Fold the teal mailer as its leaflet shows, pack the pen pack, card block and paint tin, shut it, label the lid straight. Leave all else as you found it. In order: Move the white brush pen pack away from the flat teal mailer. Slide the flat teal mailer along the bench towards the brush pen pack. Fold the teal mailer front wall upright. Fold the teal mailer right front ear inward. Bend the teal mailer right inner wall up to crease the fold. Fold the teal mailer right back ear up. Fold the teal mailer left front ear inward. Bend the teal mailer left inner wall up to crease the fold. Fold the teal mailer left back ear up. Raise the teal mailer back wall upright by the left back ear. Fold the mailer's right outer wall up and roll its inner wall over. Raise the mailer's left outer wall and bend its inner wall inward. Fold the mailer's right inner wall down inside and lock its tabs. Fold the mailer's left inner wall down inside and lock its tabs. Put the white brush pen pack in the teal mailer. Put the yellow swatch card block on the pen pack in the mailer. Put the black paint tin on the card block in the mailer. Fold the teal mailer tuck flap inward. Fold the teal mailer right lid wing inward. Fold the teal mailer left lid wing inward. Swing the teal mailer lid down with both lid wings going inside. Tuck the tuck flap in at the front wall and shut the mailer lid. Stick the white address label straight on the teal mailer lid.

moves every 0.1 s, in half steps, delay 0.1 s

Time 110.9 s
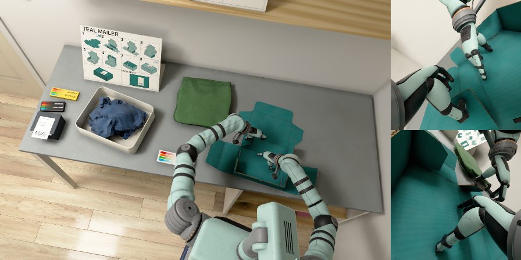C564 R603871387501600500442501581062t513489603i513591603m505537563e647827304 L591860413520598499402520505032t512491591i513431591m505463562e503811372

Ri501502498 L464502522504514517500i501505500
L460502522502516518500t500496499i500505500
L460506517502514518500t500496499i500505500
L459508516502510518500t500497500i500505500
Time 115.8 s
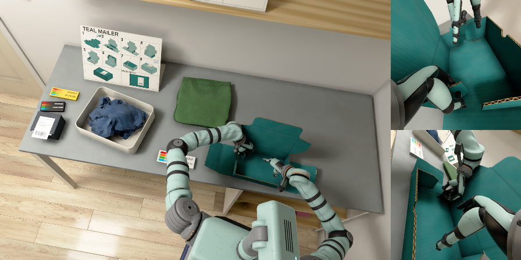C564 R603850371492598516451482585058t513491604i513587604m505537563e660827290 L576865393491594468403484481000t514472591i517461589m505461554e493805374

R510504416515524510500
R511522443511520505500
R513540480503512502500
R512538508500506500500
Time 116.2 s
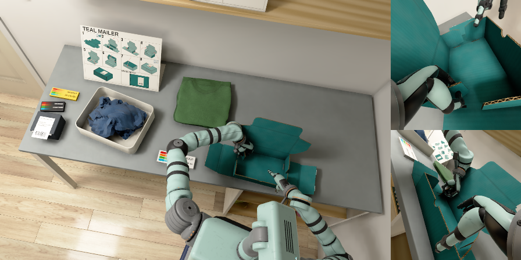C564 R605852357490596527467471590061t513489603i513589604m505537563e661836269 L576865393490594468403484481000t514472591i517461589m505461554e493805374

R513520520
R521496509500494500500
R529476481500482500500
R540468471497474498500
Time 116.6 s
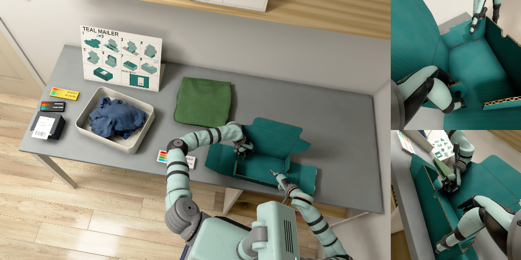C564 R609855358489596527464471589061t513489603i513589604m505537563e661836267 L576865393491594468403484481000t514472591i517461589m505461554e493805374

R551468483493470496500
R559472500492468495500
R564474511489468491500e537426520
R567474518488468490500
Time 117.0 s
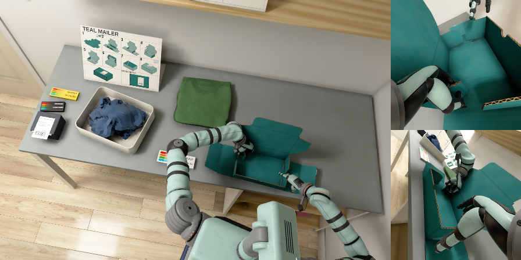C564 R621849356488597520444477580061t513489603i513589604m505537563e675818265 L576865393491594468403484481000t514472591i517461589m505461554e493805374

R566476519488468492500
R567478518489470491500
R569480514488470490500
R574486510489470488500
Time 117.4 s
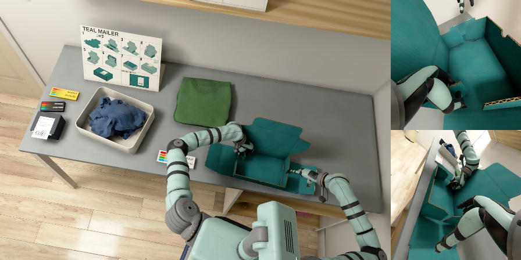C564 R637845360492599509425488565061t513489603i513589604m505537563e678807271 L576865393490594468403484481000t514472591i517461589m505462554e493805374

R583494504490470489500
R589504498492470487500
R591514492494474487500
R592520491494476487500
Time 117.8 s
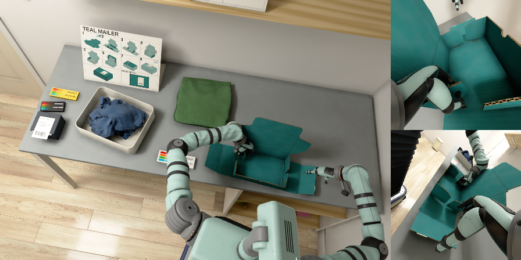C564 R657845360499600501411498546061t513489603i513589604m505537563e678803278 L576865393491594468403484481000t514472591i517461589m505462554e493805374

R593520489494476487500
R587526487494478487500
R576540490493480488500
R558556492495486490500
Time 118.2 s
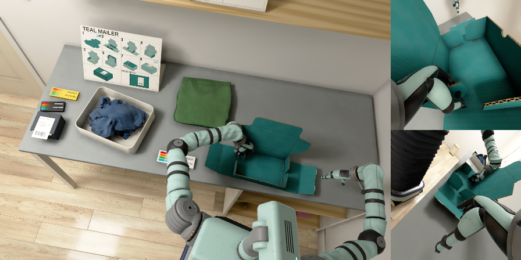C564 R677850358507600499405507530061t513489603i513589604m505537563e676802284 L576865393490594468403484481000t514472591i517461589m505462554e493805374

R533570493497494493500
R513560494
R501528496
hold
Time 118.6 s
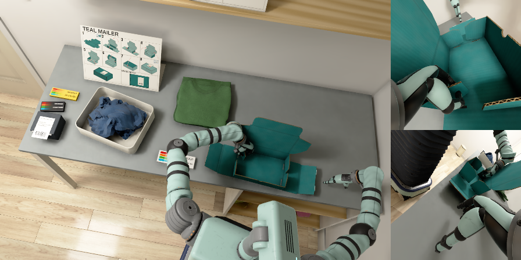C564 R684863357509600497404509525061t513489603i513589604m505537563e672806291 L576865393490594468403484481000t514472591i517461589m505462554e493805374

R497498498499500497500
hold
R497498501i500501500
Rt500495498i501507497m500502510
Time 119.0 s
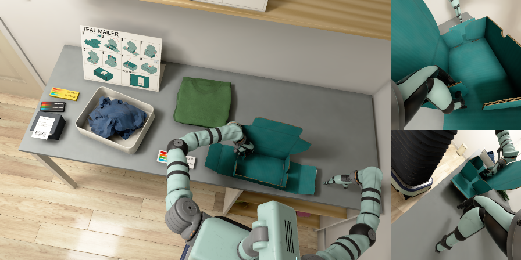C564 R684864357510599497404511525061t513489603i513589604m505537563e672806291 L576865393490594468403484481000t514472591i517461589m505462554e493805374

Rt498487493i503515492m498522529
Rt498483489i504521486m498555532
Rt499485489i504513491m499567517
Rt501492493i502508493
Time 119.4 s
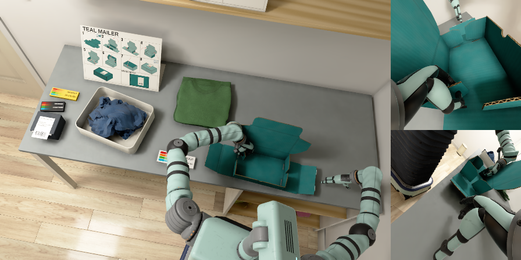C564 R684864357510599497404511525080t511475595i516606594m503570597e671806291 L576865393490594468403484481000t514472591i517461589m505462554e493805374

Rt501496495i501502497
Rm500510495
hold
L497508498
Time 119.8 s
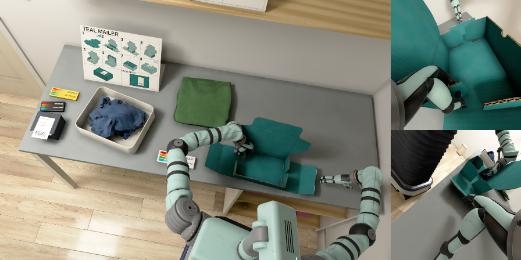C564 R684864357510599497404511525080t512469589i518610590m503608592e671806291 L576865393490594468403484481000t514472591i517461589m505462554e493805374

L495516492
Rm500501500 L494518491
L494514494t506481489i503511493m500500499
hold
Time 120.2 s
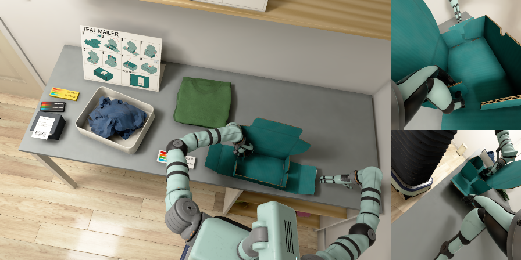C564 R684864357510599497404511525080t513469589i518610590m503611591e671806291 L576866392491594468403484481000t514472590i517461589m505462553e492805374

hold
hold
R492520502t500505506i500495505m500494505
R482540505t500510509i500489509m500489509
R460528510500498500500t500511509i500488509m500488509 L498512496
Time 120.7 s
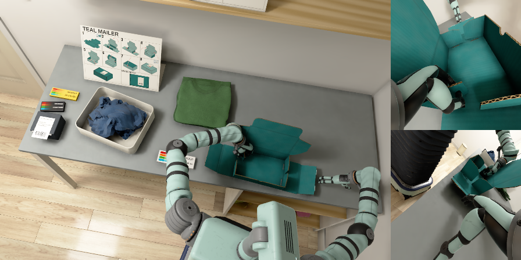C564 R683867357510599497404511525080t513472592i518608592m503608593e671807292 L576867392491595469403484481000t515472590i517461589m505461553e492805374

R432506516t500508505i500486509m500487508
R421492518501500503500t500505503i500486508m500487507
R418484520502500508500t500504502i500487506m500488505
R420468520504500512500t500505502i500488503m500488502
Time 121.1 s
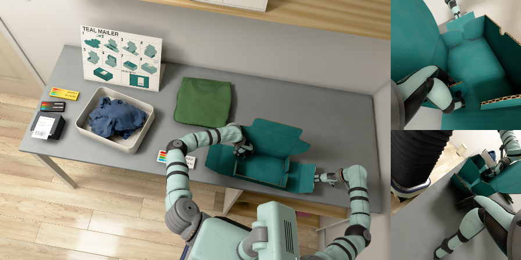C564 R668869361509600497403509524080t512482599i518591603m503592604e670811291 L576867392491595469403485481000t515472590i517461589m505461553e492805374

R423452519505500515500t500506503i500494501m500496500
R429438518502500511500t500507504i500496500m500496500
R431430517501500506500t500510503e507474512
R431434517t500503501i500498500m500502499
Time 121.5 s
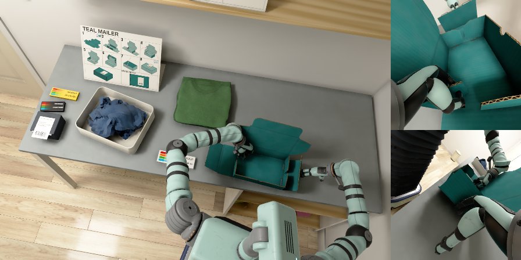C564 R652857365501600500403501525078t512489603i518581605m504577606e670810290 L576867392491595469403485481000t515472590i517461588m505461553e492805374

R434440517t500512503i500492501m500500499
R442452519t501520504i500485501m500495500
R447470523t501523503i500485501m500495500
R454492523501500506500t500497498i500507499m500506500
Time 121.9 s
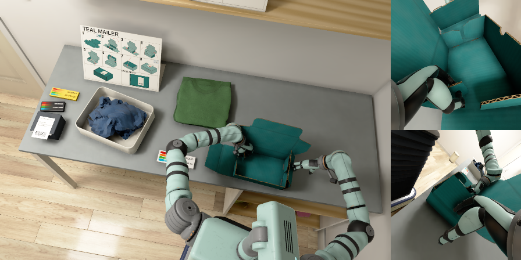C564 R638846370501600500403501525055t513505607i518570606m503574605e670805294 L576867392491595469403485481000t515472590i517461589m505461553e492806374

R460510522504500512500i500513499m500510500 Li502510495
R469520518505500515500m500512500
R480528516504500517500i500506499
R486532515504500517500i500505499m500507500
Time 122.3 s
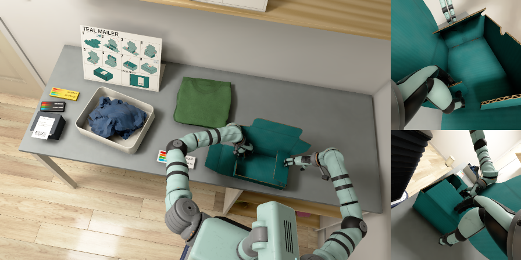C564 R630849374491600502403491525068t512499605i518579606m504580605e666808298 L576867392491595469403485481000t515472590i517461589m505461553e492805374

R491530513504500512500i500501499
R496518507503500507500m499503500
R500506500i500499500m499500499
Rm499498500
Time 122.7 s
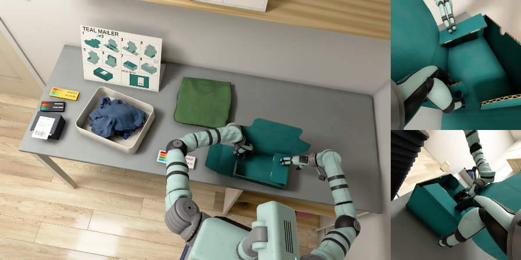C564 R628853376483598504405482524073t513498604i518581605m503586605e663813300 L576867392491595469403485481000t515472590i517461589m505461553e492805374

Rm500497500
R500502500t500504500i500495500m500497500
R490502505502500504500t500510500i500490500m501491500
R477502509503500509500t500513500i500486500m500487500
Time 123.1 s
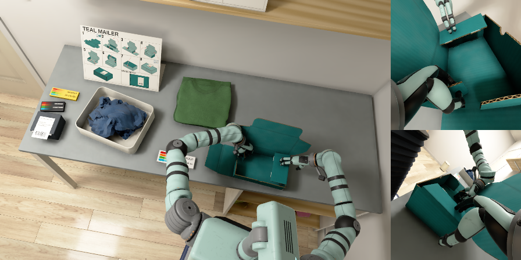C564 R627853377482598504405482524069t513500604i518579605m503583605e662813300 L576867392491595469403485481000t515472590i517461589m505461553e492805374

R475502510502500508500t500513500i500486500m500487500
R478504507t500512500i500487500m500488500
R486510503497502486500t500511500i500488500m500488500
R496518499492502471500t500500501i500489500m500488500
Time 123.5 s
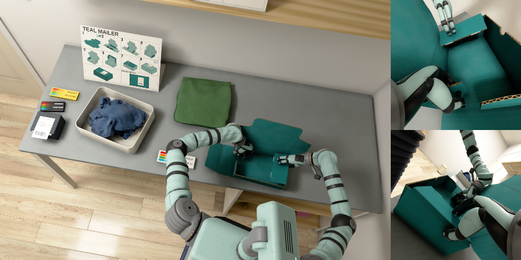C564 R622854379479598505405478524040t512513604i518562605m503567605e660815301 L576867392491595469403485481000t515472590i517461589m505461553e492805374

R501526498492500468500t500498500i500502500m500489500
R507528497493500474500m500489501
R511524498496500483500t501505499i499497499m500498500
R512522496t501509499i499492499m500501499
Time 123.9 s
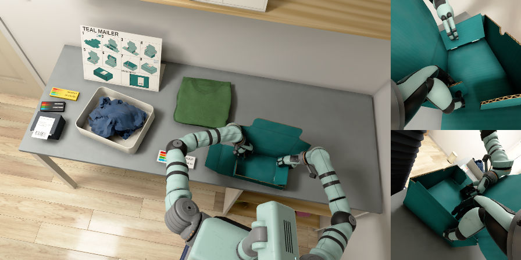C564 R623860378499600500403499525034t512512605i518562605m503556606e659813304 L576867392491595469403485482000t515472590i517461589m505461553e492806374

R515520495
R515518495
R515516495t500501500
R512514496
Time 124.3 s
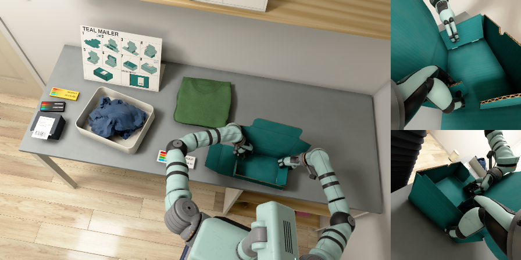C564 R625863378500600500403500525025t513520604i517557605m503558604e659814303 L576867392491595469403484482000t515472590i517461589m505461553e493805374

R509514497t500501500i500494499
R509514497t500502499 Lt505480488
Rt500504499i500493499m500498500
R508508498t500504499i500492499
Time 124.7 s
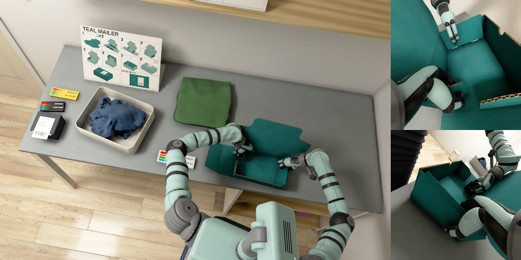C564 R626864378500600500403500525024t513521604i517558605m503559604e659815303 L576867392491595469403484482000t515472590i517461589m505461553e493806374

Rt500504499i500491498m500497499
Rt500504499i500490498
Rt500504499m500497499
Rt500507499i500488498m500494500
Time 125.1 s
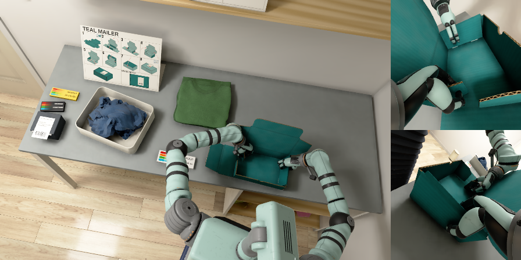C564 R626865378500600500403500525018t513525603i518555605m503557604e659815303 L576867392491594469403484482000t515472590i517460589m505461553e493806374

Rt500508498i500488497
Rt501508498i499487496
Rt501509497m501496498
Rt501510497i499488496m501496498
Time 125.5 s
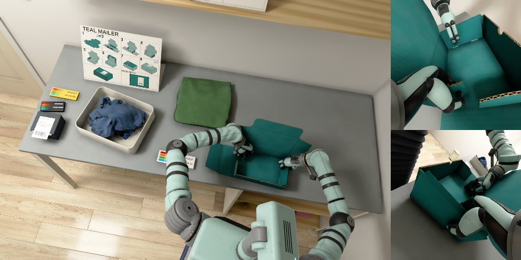C564 R626865378500600500403500525014t513527603i517553605m503554605e659815303 L576867392491594468403484482000t515472590i517460589m505461553e493806374

Rt501511496i500487496m500496498
Rt501512496m500495499
Rt501513496i500486496
Ri499485495
